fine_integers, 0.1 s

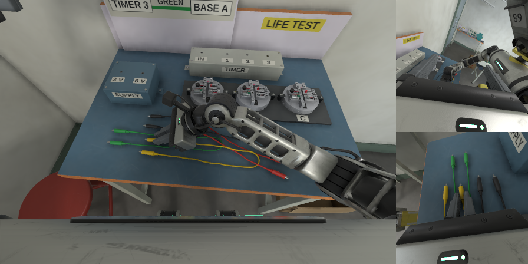R 335 111 18, 1 77 -64, 100 -1 0, 10. L 340 171 369, -2 -100 -7, -98 1 22, 110. Base. Head 0 60. Camera 106 0 453, 50 0 -87, 0 -100 0
33459,11120,1754,-17146,-16918,-8002,1014,34019,17102,36879,13450,-11059,9999,11000,0,0,0,7,10522

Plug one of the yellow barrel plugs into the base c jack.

33461,11221,1455,-17143,-16907,-8009,14,34052,17122,36876,13447,-11054,9997,11000,-15,2,1,-14,10500
